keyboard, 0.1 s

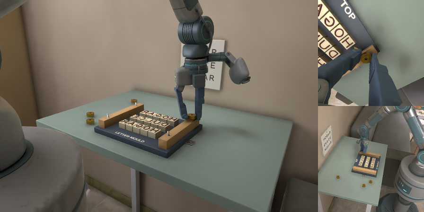R 118 254 662, 7 100 1, 99 -7 10, 26. Base. Camera 311, 1 32 95, 100 -2 0

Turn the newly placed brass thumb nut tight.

> a1 s3 e11 x11
